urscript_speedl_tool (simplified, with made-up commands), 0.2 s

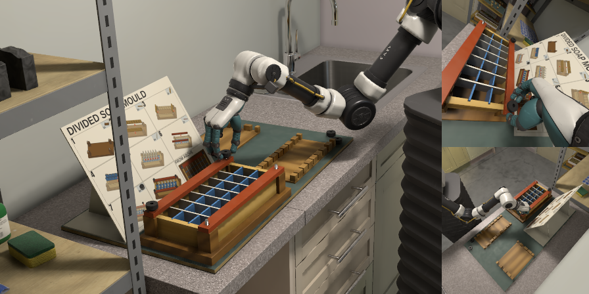R -28 702 1628, 0 100 1, -81 1 -59, 31, tips 15 24 124, 24 70 126, 6 70 126, -10 40 66, -22 40 58. Base. Camera 815, -2 39 92, 100 6 0

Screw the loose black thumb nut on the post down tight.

speedl(in_tool([0.000, -0.004, 0.000, 0.04, -0.01, -2.10]), a=5)
rq_move(172)
set_thumb([0.000, 0.000, 0.000])
set_index([0.000, 0.000, 0.000])
set_middle([0.000, 0.000, 0.000])
set_ring([0.000, 0.000, 0.000])
set_little([0.003, -0.005, 0.009])
set_base([0.000, 0.000, 0.00])
